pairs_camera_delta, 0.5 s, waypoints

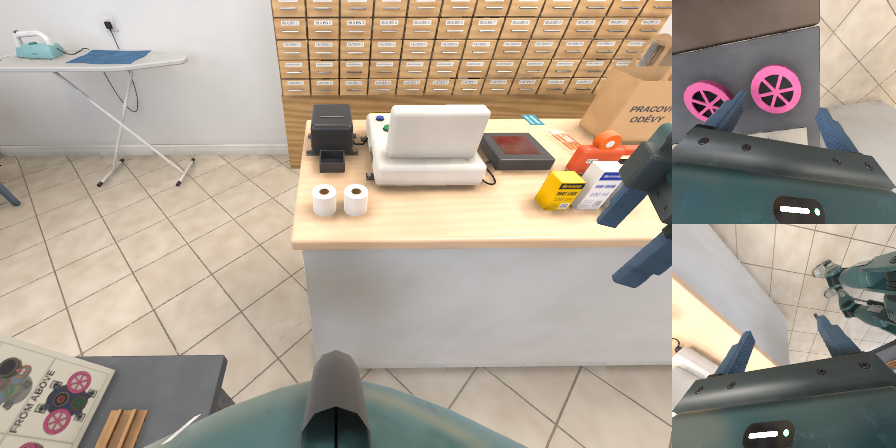R 328 23 337, -1 71 70, -41 64 -65, 88. L -675 255 470, 0 71 70, 37 -65 66, 96. Base. Head 0 45. Camera 569, 0 -71 -70

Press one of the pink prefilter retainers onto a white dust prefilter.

R: position x=-1 y=+0 z=+0 | L: position x=-9 y=+28 z=+12 rotation rx=+0.2 ry=+0.3 rz=-0.3 | base forward=+0 left=+0 turn_left=+0.0
